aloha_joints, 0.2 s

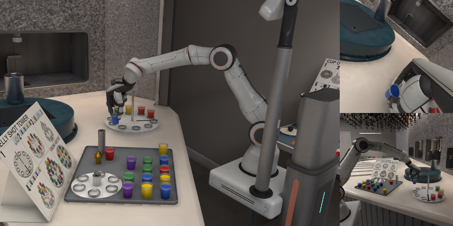R joints -27 29 80 -37 46 30, 732 297 107, -2 0 -100, 100 0 -2, 20, tips 22 38 176, 22 95 178, 9 64 89, -14 60 79, -31 59 72. Torso joints 455. Camera -687 1247 719, 69 -64 -33, -66 -74 6
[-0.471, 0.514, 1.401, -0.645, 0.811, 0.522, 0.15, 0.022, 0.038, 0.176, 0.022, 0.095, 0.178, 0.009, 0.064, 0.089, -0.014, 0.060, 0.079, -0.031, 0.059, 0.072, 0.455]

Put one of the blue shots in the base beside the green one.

[-0.408, 0.603, 1.264, -0.595, 0.824, 0.417, 0.03, 0.023, 0.050, 0.174, 0.023, 0.083, 0.175, 0.009, 0.063, 0.089, -0.014, 0.061, 0.079, -0.030, 0.059, 0.072, 0.455]
